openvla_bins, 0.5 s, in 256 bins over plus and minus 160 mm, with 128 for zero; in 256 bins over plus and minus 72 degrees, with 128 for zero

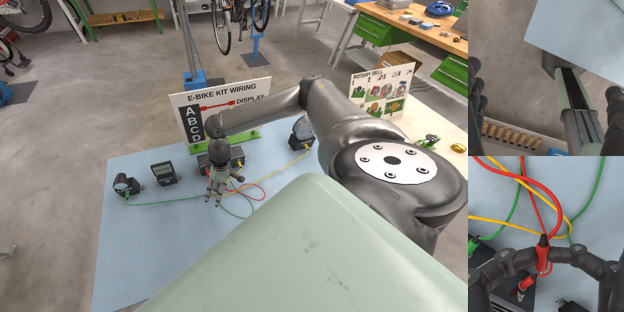R -50 116 760, -2 58 82, -41 74 -53, 6, tips 0 -16 128, 23 89 140, 0 8 129, -23 89 140. L -400 121 214, 0 59 81, 78 -50 37, 126, tips 0 76 145, 23 -74 147, 0 -74 147, -23 -74 147. Base. Head -38 54. Camera 763, 0 -59 -81

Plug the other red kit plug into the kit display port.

24 153 118 129 160 173 0 128 128 128 128 128 128 128 128 128 128 128 128 127 129 128 128 128 128 255 128 128 128 128 128 128 128 128 128 128 128 128 128 128 128 128 128
